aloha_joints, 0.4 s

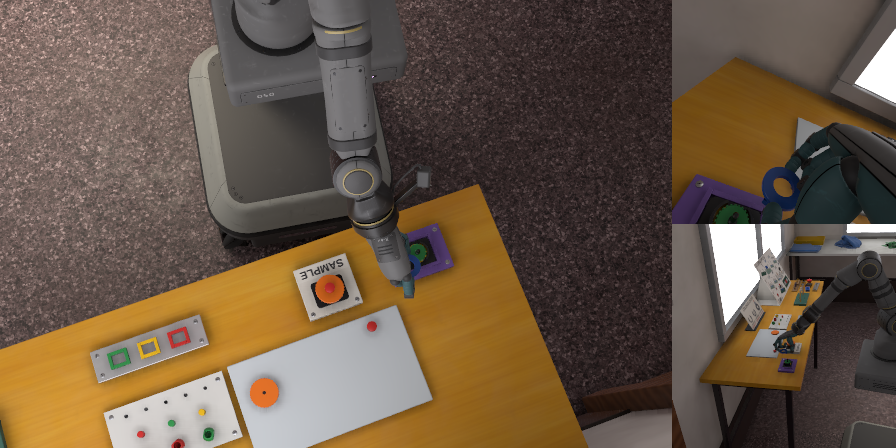R joints -31 20 -23 124 106 13 -78, 500 118 53, 3 34 -94, 100 -9 0, 19, tips 13 17 90, 14 60 91, 5 37 57. Torso joints 473. Camera 716 -51 1269, -24 6 -97, 19 98 1
[-0.539, 0.352, -0.408, 2.158, 1.853, 0.228, -1.363, 0.24, 0.013, 0.017, 0.090, 0.014, 0.060, 0.091, 0.005, 0.037, 0.057, 0.473]

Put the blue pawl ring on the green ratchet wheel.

[-0.507, 0.401, -0.400, 2.159, 1.722, 0.451, -1.494, 0.20, 0.013, 0.019, 0.090, 0.014, 0.058, 0.091, 0.005, 0.037, 0.058, 0.473]
